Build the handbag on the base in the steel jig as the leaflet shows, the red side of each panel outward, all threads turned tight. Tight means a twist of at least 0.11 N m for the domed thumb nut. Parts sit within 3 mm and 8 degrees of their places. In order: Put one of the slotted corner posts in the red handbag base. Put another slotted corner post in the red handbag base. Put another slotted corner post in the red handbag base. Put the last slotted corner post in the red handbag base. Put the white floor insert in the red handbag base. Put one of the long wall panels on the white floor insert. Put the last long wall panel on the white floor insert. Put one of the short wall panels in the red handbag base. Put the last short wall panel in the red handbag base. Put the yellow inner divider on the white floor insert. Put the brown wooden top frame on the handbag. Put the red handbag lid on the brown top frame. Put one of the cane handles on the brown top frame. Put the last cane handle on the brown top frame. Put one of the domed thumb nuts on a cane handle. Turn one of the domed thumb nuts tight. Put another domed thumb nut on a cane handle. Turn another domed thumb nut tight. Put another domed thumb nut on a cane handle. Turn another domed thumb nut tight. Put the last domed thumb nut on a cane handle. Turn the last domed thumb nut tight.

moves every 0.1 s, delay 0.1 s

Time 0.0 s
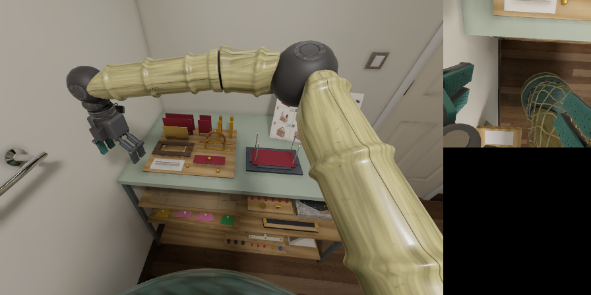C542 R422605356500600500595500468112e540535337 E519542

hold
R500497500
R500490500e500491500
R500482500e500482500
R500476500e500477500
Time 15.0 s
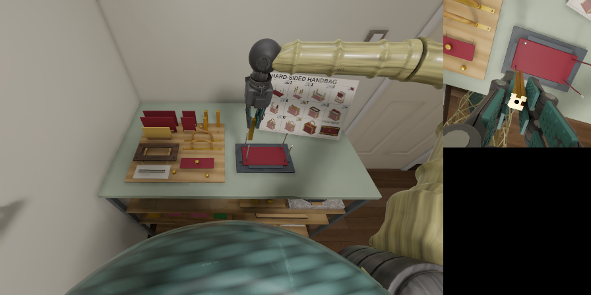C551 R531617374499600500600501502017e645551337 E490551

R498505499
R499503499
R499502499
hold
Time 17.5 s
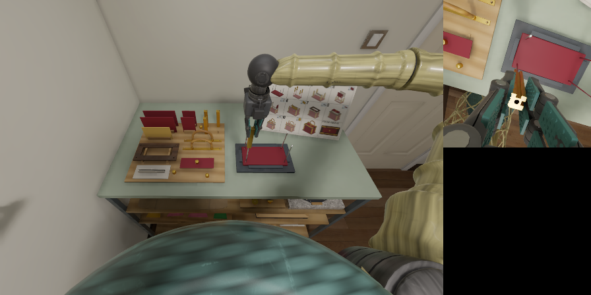C551 R530624370499600500600501503017e646555337 E490551

hold
hold
R500509500
R500520500
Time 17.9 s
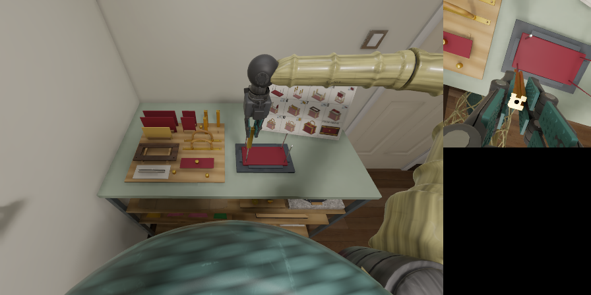C551 R530625370499600500600501503017e645555337 E490551

R500528500
R500531500
R500533499e499516504
R499533499
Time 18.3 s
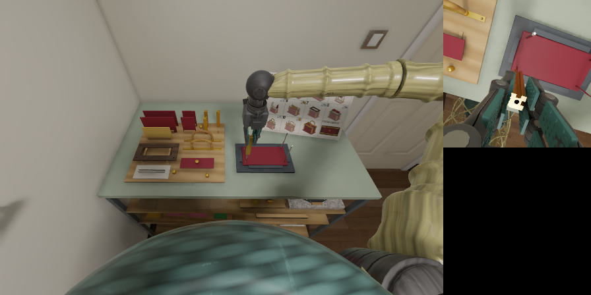C551 R530638370499600500600501503017e645559339 E490551

R499531499
R500527499
R500519499
R500511499
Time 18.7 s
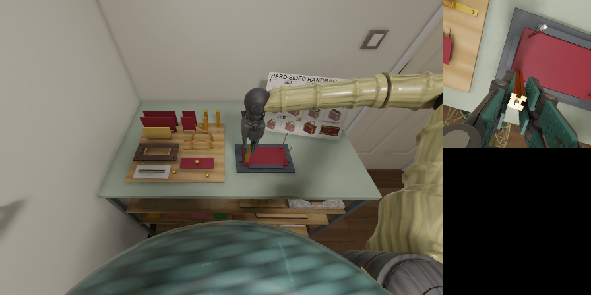C551 R530651370499600500600501503017e644565341 E490551

R499505500
R499501500
hold
hold
R500500499500500500518
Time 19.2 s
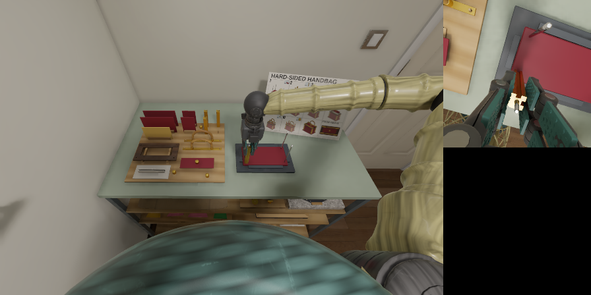C551 R530653370499600500600501503017e643566341 E490551

hold
hold
hold
hold
